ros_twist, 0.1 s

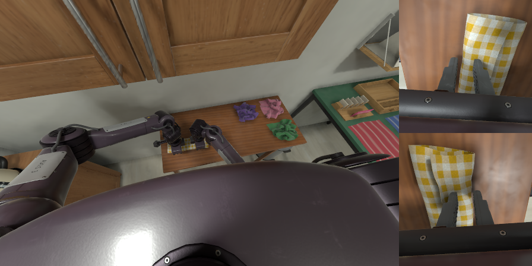R 401 -66 793, 0 0 -100, -100 0 0, 22. L 401 54 793, 0 0 -100, 100 0 0, 22. Base. Head -12 63. Camera 116 -12 1528, 44 -9 -89, -20 -98 0

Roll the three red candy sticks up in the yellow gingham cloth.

right_twist: {linear: {x: 0.002, y: 0.000, z: 0.049}, angular: {x: 0.00, y: 0.00, z: 0.00}}
right_gripper: {position: 0.022}
left_twist: {linear: {x: 0.002, y: 0.000, z: 0.039}, angular: {x: 0.00, y: 0.00, z: 0.00}}
left_gripper: {position: 0.022}
cmd_vel: {linear: {x: 0.000, y: 0.000}, angular: {z: 0.00}}
head: {pan: 0.00, tilt: 0.00}
